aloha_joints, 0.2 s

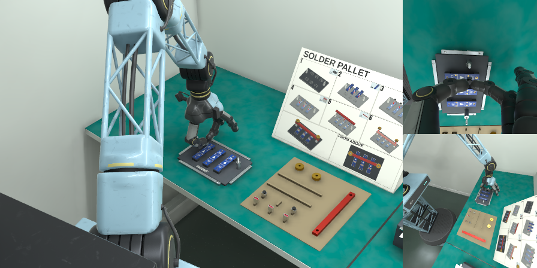R joints -29 48 -10 95 9 36 28, 733 264 45, 5 -2 -100, 97 -22 5, 3, tips 0 -14 158, 30 103 173, 0 12 161, -30 103 172. Torso joints 498. Camera -319 -404 1022, 67 43 -61, 50 -86 -6
[-0.509, 0.835, -0.172, 1.659, 0.157, 0.626, 0.491, 0.02, 0.000, -0.014, 0.158, 0.030, 0.103, 0.173, 0.000, 0.012, 0.161, -0.030, 0.103, 0.172, 0.498]

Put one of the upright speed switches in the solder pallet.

[-0.500, 0.844, -0.164, 1.661, 0.163, 0.610, 0.485, 0.00, 0.000, -0.012, 0.157, 0.030, 0.103, 0.173, 0.000, 0.006, 0.158, -0.030, 0.103, 0.172, 0.498]
